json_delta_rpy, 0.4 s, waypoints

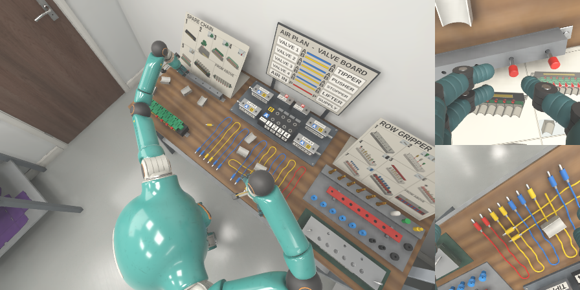R 372 11 1088, 0 0 -100, 0 100 0, 126, tips 0 -75 146, 12 74 147, -12 74 147. L 308 788 974, 34 20 -92, -27 96 10, 25, tips 0 22 146, 12 -21 146, -12 -21 147. Base. Camera 251 -63 1905, 8 36 -93, 93 -35 -6

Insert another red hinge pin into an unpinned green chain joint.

{"right": {"position": {"x": 0.0, "y": -0.2, "z": -0.1}}, "left": {"position": {"x": 26.8, "y": 25.3, "z": -34.0}, "rotation": {"roll": -7.4, "pitch": 3.5, "yaw": 13.9}, "thumb": {"thumb_x": 0.0, "thumb_y": 0.0, "thumb_z": -0.7}, "index": {"index_x": 0.0, "index_y": -0.4, "index_z": 0.0}, "middle": {"middle_x": 0.0, "middle_y": 0.3, "middle_z": 0.0}}, "base": {"forward": 0.1, "left": -0.2, "turn_left": 0.0}}
